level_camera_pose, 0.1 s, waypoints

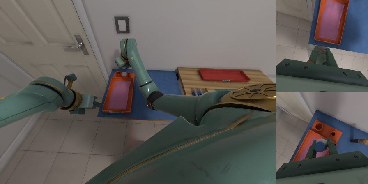R -101 417 513, -28 89 36, 80 1 60, 33. L -203 386 207, 15 92 36, 99 -13 -8, 26. Base. Camera 557, 0 81 59, 100 0 0
R475604378472589536580501560033 L449596302515592536599487492026 B500500500

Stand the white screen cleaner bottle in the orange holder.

R466604386471588537580500560023 L450597302514592536599487493026
